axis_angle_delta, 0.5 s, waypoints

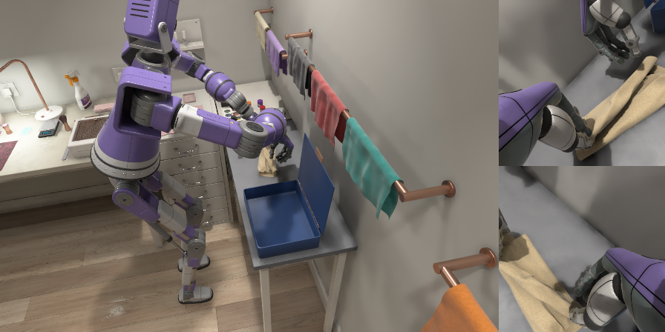R 471 10 792, -44 -1 -90, 88 16 -44, 18, tips 15 30 124, 21 63 126, 4 64 126, -13 64 122. L 438 162 775, 0 -1 -100, -95 31 0, 0, tips 14 -40 125, 21 -52 126, 4 -49 125, -13 -47 122. Base. Camera 232 -1137 1757, 8 75 -65, 99 -16 -6

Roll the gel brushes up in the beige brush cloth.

right position: 0.1 2.0 -1.3; rotation: -0.31 0.79 -0.53 13.9; gripper: 1.8; thumb: 0.0 -0.1 0.0; middle: 0.0 0.1 0.0
left position: 0.0 0.0 0.0; thumb: 0.1 -0.9 -0.3; index: -0.1 0.7 -0.2; middle: 0.0 0.2 -0.1; ring: 0.0 0.0 0.0
base: 0.0 0.0 0.0
